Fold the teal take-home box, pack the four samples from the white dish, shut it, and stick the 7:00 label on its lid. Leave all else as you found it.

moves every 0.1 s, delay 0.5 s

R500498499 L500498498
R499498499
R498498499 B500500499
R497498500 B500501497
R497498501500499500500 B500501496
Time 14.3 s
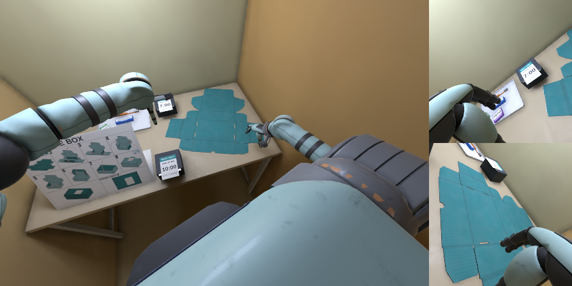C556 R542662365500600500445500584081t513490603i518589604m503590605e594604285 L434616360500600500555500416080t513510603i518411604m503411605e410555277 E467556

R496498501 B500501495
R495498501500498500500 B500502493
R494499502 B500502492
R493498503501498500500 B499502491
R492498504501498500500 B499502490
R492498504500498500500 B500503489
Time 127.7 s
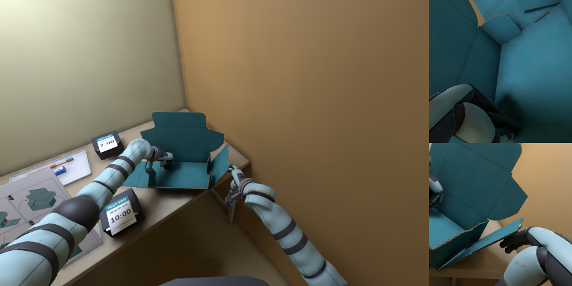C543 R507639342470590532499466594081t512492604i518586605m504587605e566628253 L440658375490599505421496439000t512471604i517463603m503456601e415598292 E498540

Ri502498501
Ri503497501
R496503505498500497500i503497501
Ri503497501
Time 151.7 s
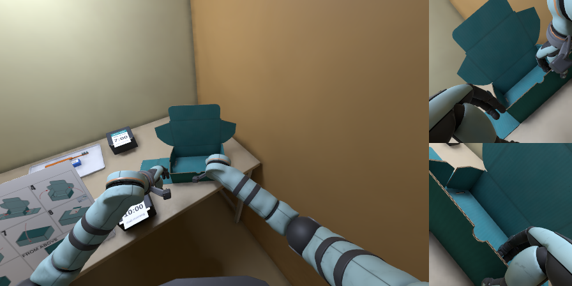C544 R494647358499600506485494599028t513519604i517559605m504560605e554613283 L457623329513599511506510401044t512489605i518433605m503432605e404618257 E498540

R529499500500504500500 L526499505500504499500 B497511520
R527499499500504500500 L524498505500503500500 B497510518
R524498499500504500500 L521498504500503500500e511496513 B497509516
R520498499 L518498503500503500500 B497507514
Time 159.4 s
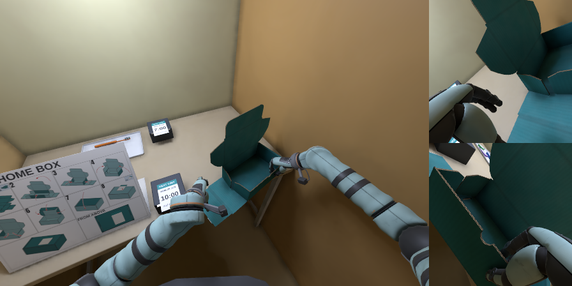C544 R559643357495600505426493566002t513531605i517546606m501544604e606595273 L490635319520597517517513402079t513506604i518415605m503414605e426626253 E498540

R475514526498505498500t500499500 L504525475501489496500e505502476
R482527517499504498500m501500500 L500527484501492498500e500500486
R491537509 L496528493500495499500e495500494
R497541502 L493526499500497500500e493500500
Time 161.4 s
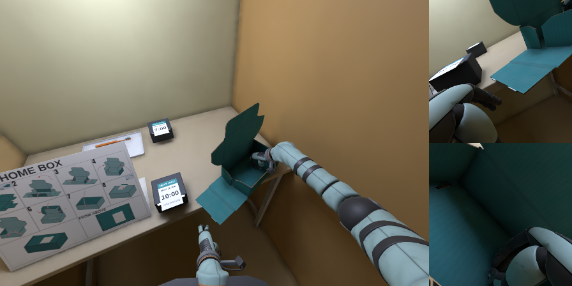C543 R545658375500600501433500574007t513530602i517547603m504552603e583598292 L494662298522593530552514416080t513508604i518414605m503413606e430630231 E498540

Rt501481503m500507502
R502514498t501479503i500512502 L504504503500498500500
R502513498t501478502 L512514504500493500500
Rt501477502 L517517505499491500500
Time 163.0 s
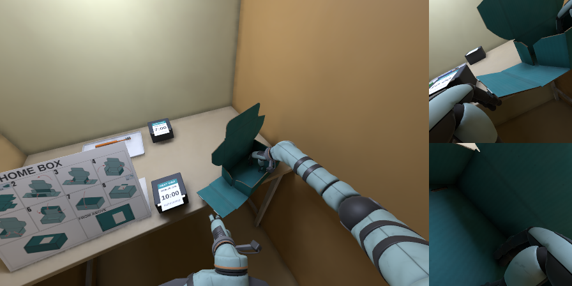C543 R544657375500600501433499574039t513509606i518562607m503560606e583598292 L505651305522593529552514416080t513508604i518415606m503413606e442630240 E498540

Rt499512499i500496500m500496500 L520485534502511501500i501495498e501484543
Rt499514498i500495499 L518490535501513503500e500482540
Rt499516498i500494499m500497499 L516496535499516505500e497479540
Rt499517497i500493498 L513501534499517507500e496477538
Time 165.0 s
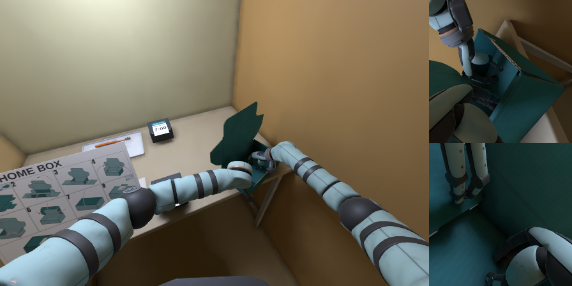C543 R544657375499600501433498574017t512527603i518556605m504558605e583599291 L517648351461590522436492423080t513508604i518411604m504413605e451593296 E498540

Rt502490502 Lt502485500i500501500m500513500
Rt502490502i500501501 Lt503475501i500501500m500517500
Rt502490502i500501500 Lt503470501i500502501m500515501
Li500508501m500515500
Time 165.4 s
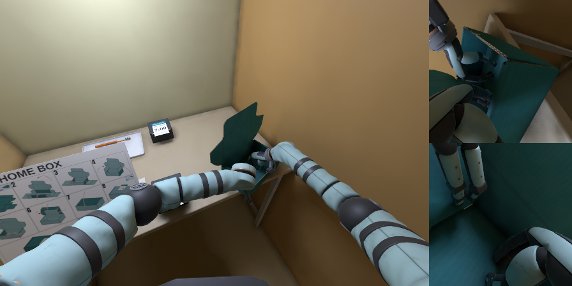C543 R544657375499600501433498574018t512526603i518556605m503557605e583599291 L516649352455586525435488425080t513508604i518412604m503413605e454592296 E498540

Rt501491501i500501500 Lt502483499i500518503m500515499
Rt501491501i500501500 Li500518502m500516498
Ri500502500 Li500518500m500515497
Rt500493501 Lt500497500i500518499m501514497
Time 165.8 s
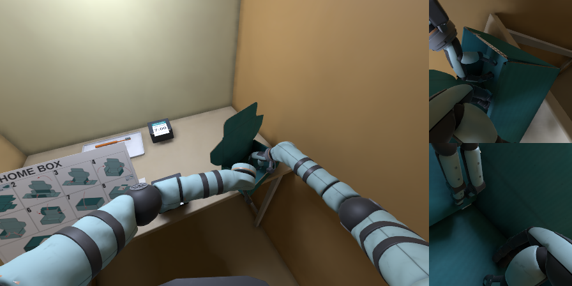C543 R544657375499600501433499574022t513523604i518556606m503558606e583599291 L516649352455586525435488425055t516486605i518413605m503424606e454592296 E498540

Rt500495501 Lt499495499i500518497m501513497
Lt499491497i500517496m501511498
Rt499496501 Lt499488496i499517496
Rt499497501i500502500 L499500499t498486495i499517495
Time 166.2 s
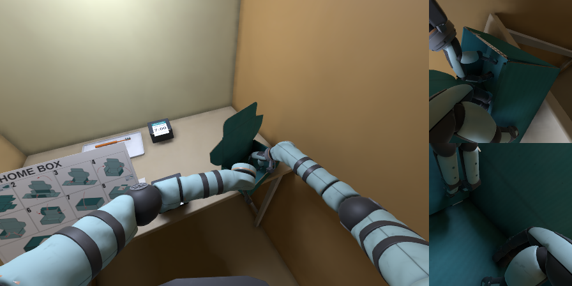C543 R544657374500600500433500574026t514519604i518556605m503558605e583598291 L516649352455586525435488425024t517471605i518432607m503437605e454592296 E498540

Ri500503500m500499500 Lt497483494i499517495
Rt498498501 L499501499499500501500t497488496i499513497m500504499
L499502499497500502500t500476489i499521493m500508497
L499502499497500502500t502467481i499528489m501512495
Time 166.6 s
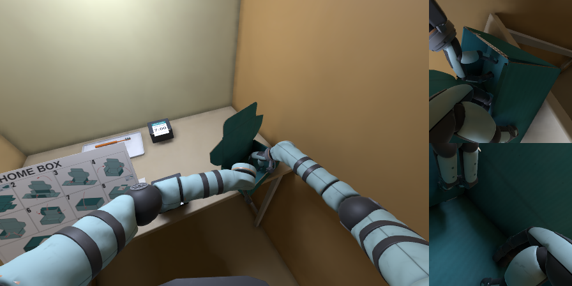C543 R544657374500600500433500574027t514518604i518557605m504558605e583598291 L516649352455586525435488425017t517471605i518440606m503442605e454592296 E498540

Rt497499501i499500501 Lt502467482
Lt502468482
hold
L499500500m501510497
Rt497500500i501500500 Li503518492
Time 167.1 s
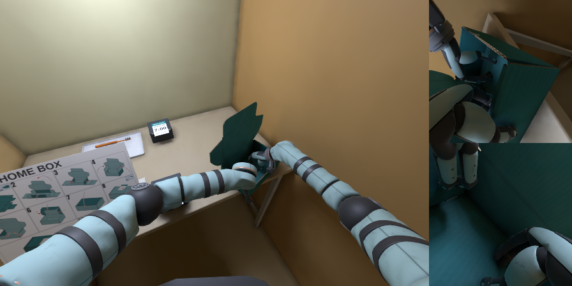C543 R544657374500600500433500574027t514519605i518559605m504558605e583598291 L516649352454585524435486425016t516470605i516440606m503442605e455592296 E498540

hold
Ri501500500
Ri501499500 L502499501
Rt497501500
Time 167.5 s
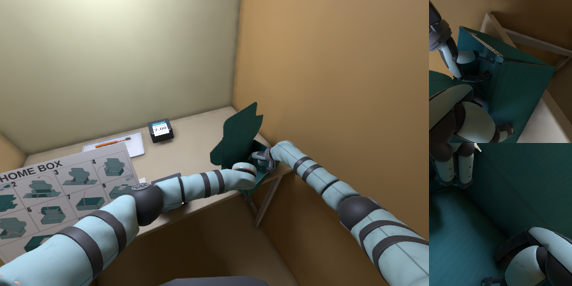C543 R545657375500600500433500574026t513519605i517558606m504557605e583598292 L515650352454585523435485425004t515465603i514449604m504448603e455592296 E498540

L502499501501500499500
Rt497502500 L502499500503500497500
L502498500504500496500
Rt496502500 L502498500504500495500
Rt496503500 L502498500504500496500
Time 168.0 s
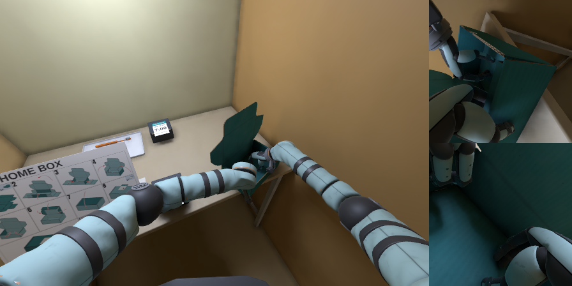C543 R545657375500600500433500575026t513519605i518558605m504557605e583598292 L515649352453585523435485425004t516465603i520449604m504448603e455592296 E498540

Ri500499500
Lt503473484i497516493
Rt496504500i500498500
Rt496504499
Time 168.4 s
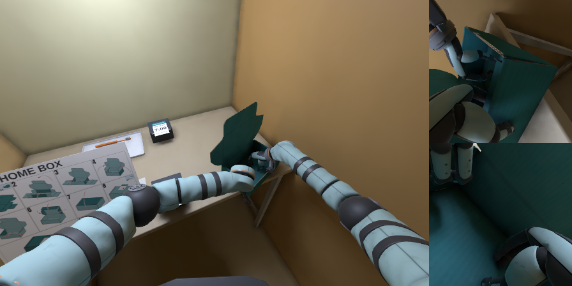C543 R545657375500600500433500575026t513519605i518558605m504557605e583598292 L515649352458586528435493424004t516465603i520449604m504448603e452593296 E498540

hold
R502512498
L503502501502500498500t503479489i498513495m499504498
Rt496505499 L502510501505500495500t502483492i499510497m499503499
L502516501505500495500t503486494i499507498m499501500
Rt496505499i501497499 L502518502t505487495i500505498m500500501
Rt497505499 L502517503499500500500t506489496i500504499
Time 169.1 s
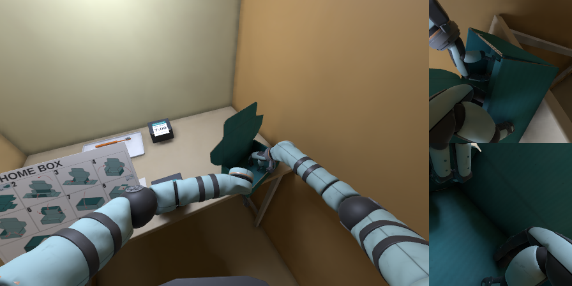C543 R545657375500600500433500575026t513519605i518558606m504557605e583598292 L515649352459586529435495424004t516465603i519449604m504448603e451594296 E498540

L502516503498500501500t506490496i500503499
L501514503498500501500t501490496i500504499m500499500
Rt498504500 L500513503
Lt501491497i500503499
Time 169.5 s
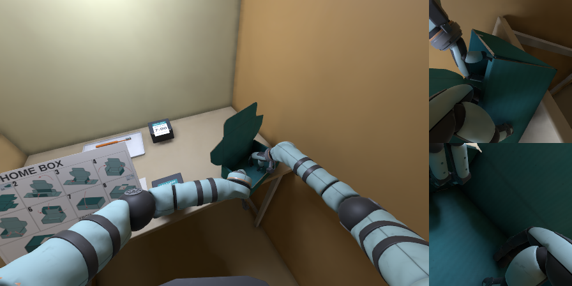C543 R545657375500600501434499575025t512520604i517558606m504557605e583599292 L516653352463586535435503424005t513466603i518449604m503447604e450597295 E498540

Rt499504500i500500501
Rt499503500i500501500
Ri500502500 Lm500499500
Rt500503500 Lt503491497i500502499
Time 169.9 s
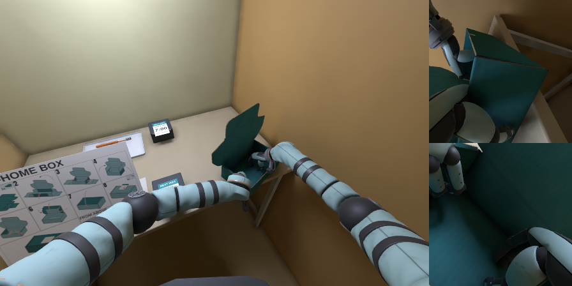C543 R545658375500600500433500575023t511522604i518556605m503558605e583599293 L517655353464587533435501424006t512468604i518450604m503447604e452597295 E498540

R502509501 L499509503t504483493i499507497m500502499
R502503501 L499507503t506473486i499514494m501506497
R502498501t500502500i499501500 L499504503t506470484i499516493m501507497
R501493501t501501500 L498501503t506470483m500506498
R499490501500501501500t501499500 L495500503502502503500t506471484i500517492
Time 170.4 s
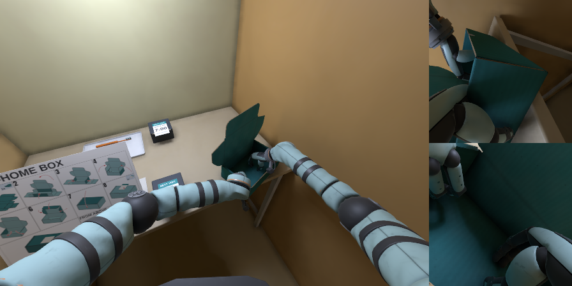C543 R545658375501600500433500575023t511522604i518557605m504558605e583599293 L517655352464588532435501424007t511468604i518451604m503446604e451597295 E498540

R496492499501504500500t501498500 L491500504502505502500m500506498
R494496498501506500500t501498500 L487500505501506501500
R493498499500506500500 L485501506501507501500e485493508
R493499500500506500500t500499500 L485501508501509501500e484491508
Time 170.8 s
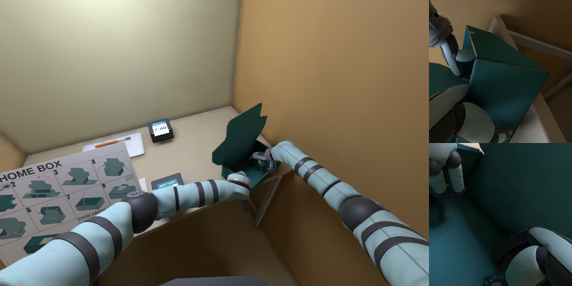C544 R545656373500600500433500574021t512524604i518558605m504557605e584598290 L516655351464588532435500424004t510466603i515451604m504448603e450597293 E498540

R493499501500507500500 L484501510500510501500
R493499501500507500500 L484501510500510500500
R493499501500507500500 L484500510500511500500
R494498502500506500500 L484500511500511501500
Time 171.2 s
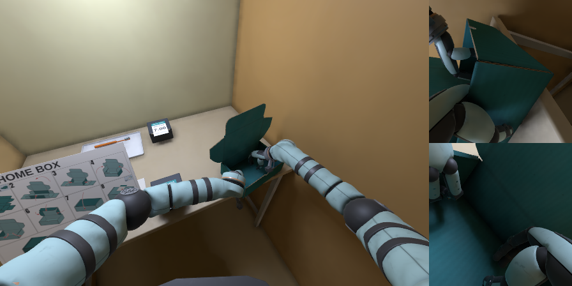C544 R543655373500600500439500579023t513522604i517558605m504557605e585598289 L512655354466587536429501430003t512466603i523452604m504448603e444595295 E498540

R494498502500505500500 L484501511500511500500
R495499502500505500500 L485501511500511500500
R496499503500504500500 L486501511500510500500
R497499503 L487501510499510500500t505471484i494517491m500507497
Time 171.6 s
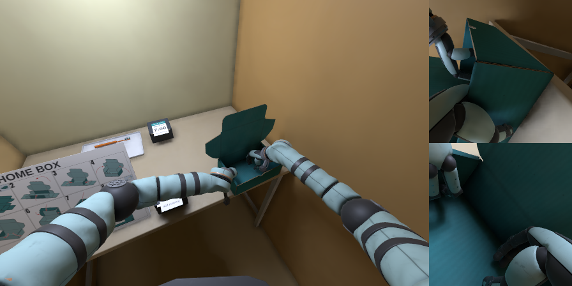C544 R540655374500600500448500585024t513521604i517558605m504557605e583599289 L506655358471587541419501442003t512466603i523452604m504448603e436591298 E498540

R498499503500501500500 L487501510499509501500
R499499503 L488501510500508501500
R500498503500499500500 L490500509500508500500
R500498503501498500500 L493500505500506500500
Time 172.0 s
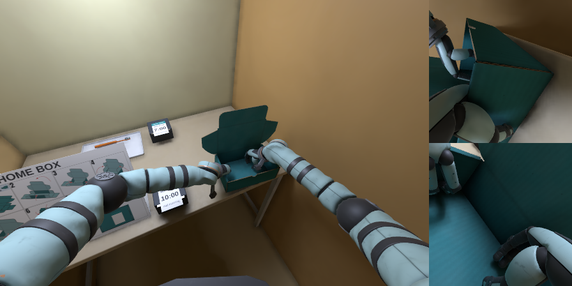C544 R538655376500600500454500589024t513521604i517558605m504557605e581599290 L501655364478586545410501456003t512466603i523452604m504448603e431587300 E498540

L496500502
hold
hold
hold
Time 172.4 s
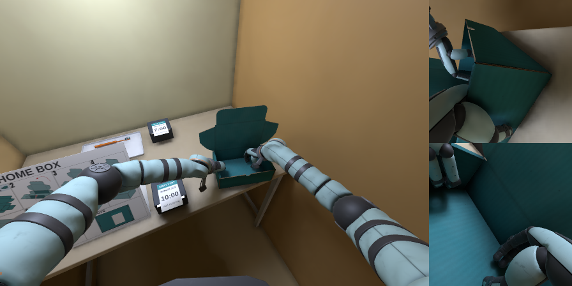C544 R538655377500600500454500589024t513521604i517558605m504557605e580598291 L496655368484587547405500468004t511466603i518451604m504448603e430581302 E498540

R500500496500503499500 Lt503485494i499509497m500504499
R501501493500506500500 Lt500501500i500501500m500501500
R502502492500506500500e506503496 Li500499500m500499500
R502503492500506500500e505502496 L499499499t500501500i500498500m500498500
R501505495 L499493499t500501500i500498500m500497500
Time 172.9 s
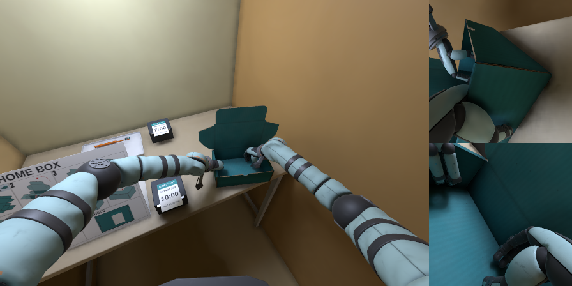C544 R538655378500600501453499588024t513521604i517558605m504557605e579598291 L496655369485587547405500470004t511466603i518451604m504448603e430580303 E498540

R500507497 L499485498t500502500i500497500m500497500
R499505498 L499472498t501513500i500490501m500491501
L500460499i500490501
L500456500i500493500m500495501
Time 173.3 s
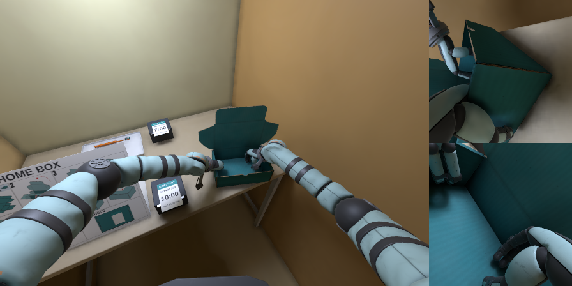C544 R539656375500600501462499592024t513521604i517558605m504557605e582600289 L496655369485587547405500470008t511469604i518449604m504447603e430579303 E498540

R498503499t501499501 L498457500499498499500t501504500i500499500m500500501
R489503497t501498501m500501500 L490464499496490495500e484478502
R478503495500500500500t502499501 L481472499493481492500
R472504495t506499501 L476476499492478491500
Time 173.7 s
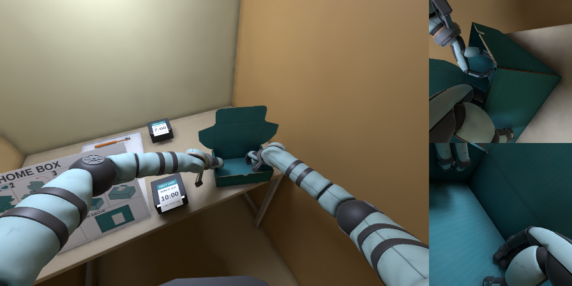C543 R539657375500600501462499593023t512522604i517558605m504557605e582600289 L496646369485586548405500470021t511475604i518443605m504441604e426573305 E498540

R471504495t508500501 L474477499491477490500
R471504494t509501500 L475478499491477490500
R472504494t510501500 L476478499492477490500
R472504494t511502500 L476477499492477490500
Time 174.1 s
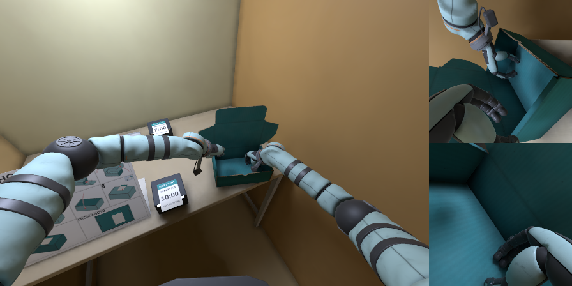C544 R536657375500600500462500593024t507521604i517558605m504558605e579601290 L492629368484589543409503460030t512482604i518439605m504439605e418563306 E498540

R474504495t510502500 L476477498491477490500
R484503496t509502501 L476478499491477490500
R493503497i501499501 L476478500492478490500
L477480504492477490500e491486496
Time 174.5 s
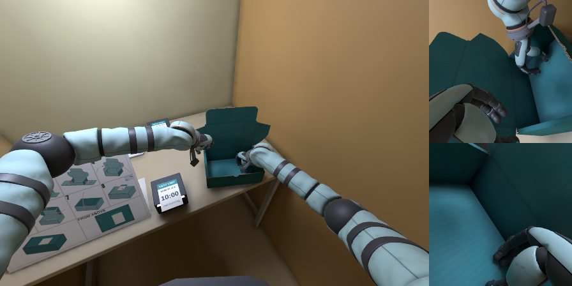C544 R525657373500600500462500593026t508520604i517558605m504558605e573602291 L482619368486596525429508430030t512482604i518440605m504439605e409560303 E498540

Rt503500500 L480483509493477490500e496488498
L483487516496477490500
Rt501500500 L485491523497476489500
Rt499500500 L488495528499476489500
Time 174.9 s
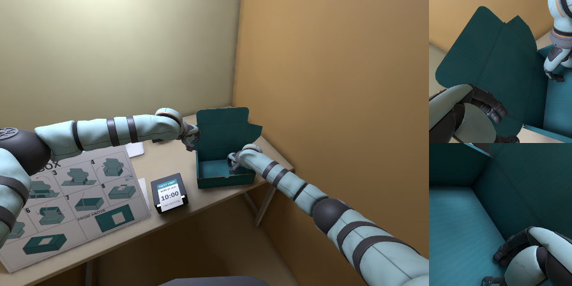C544 R517657372500600500462500593024t515521604i517558605m504558605e569603292 L472610367496600509459506409030t512482604i518440605m504439605e402554300 E498540

Ri500501500 L491497529500478490500
Rt498500500 L494498519500486494500
Rt497500500 L498499506
Rt497500500
